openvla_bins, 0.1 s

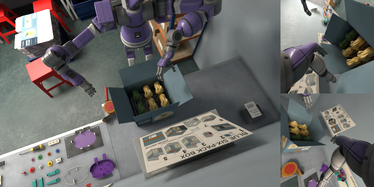R -324 -32 907, 9 57 82, 86 38 -36, 96, tips 15 -36 106, 21 130 107, 4 130 109, -13 131 104. L 165 -118 963, 37 77 52, 85 -51 16, 89, tips 15 5 125, 21 -100 126, 4 -99 126, -13 -97 122. Base. Camera 2097, -8 -34 -94

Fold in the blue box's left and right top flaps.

129 134 137 127 123 117 255 128 128 128 128 128 128 128 128 128 128 128 128 147 123 130 126 121 130 255 128 132 126 128 122 125 128 125 126 128 124 125 128 128 128
